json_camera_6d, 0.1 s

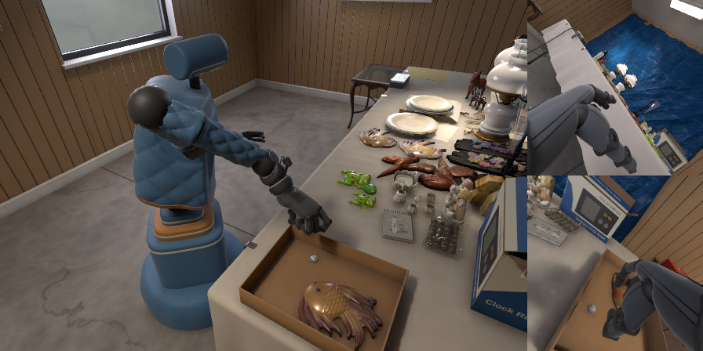R 121 148 842, 14 86 50, 77 22 -59, 25, tips 17 18 107, 27 75 109, 6 44 75, -13 40 66. L -57 -189 1613, 51 32 -80, -84 40 -38, 96, tips 17 13 122, 29 -106 123, 6 -107 125, -18 -107 121. Camera 1455, -3 -82 -56
{"right": {"position": [0.121, 0.148, 0.842], "rotation": [0.618, -0.468, 0.632, 0.774, 0.222, -0.593], "gripper": 0.025, "thumb": [0.017, 0.018, 0.107], "index": [0.027, 0.075, 0.109], "middle": [0.006, 0.044, 0.075], "ring": [-0.013, 0.040, 0.066]}, "left": {"position": [-0.057, -0.189, 1.613], "rotation": [-0.201, -0.860, -0.468, -0.836, 0.400, -0.377], "gripper": 0.096, "thumb": [0.017, 0.013, 0.122], "index": [0.029, -0.106, 0.123], "middle": [0.006, -0.107, 0.125], "ring": [-0.018, -0.107, 0.121]}}

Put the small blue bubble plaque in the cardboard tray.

{"right": {"position": [0.114, 0.132, 0.833], "rotation": [0.581, -0.483, 0.655, 0.772, 0.073, -0.632], "gripper": 0.032, "thumb": [0.017, 0.012, 0.111], "index": [0.027, 0.081, 0.113], "middle": [0.006, 0.044, 0.075], "ring": [-0.013, 0.040, 0.067]}, "left": {"position": [-0.057, -0.189, 1.613], "rotation": [-0.200, -0.861, -0.469, -0.836, 0.399, -0.377], "gripper": 0.096, "thumb": [0.017, 0.013, 0.122], "index": [0.029, -0.106, 0.124], "middle": [0.006, -0.107, 0.125], "ring": [-0.018, -0.107, 0.121]}}
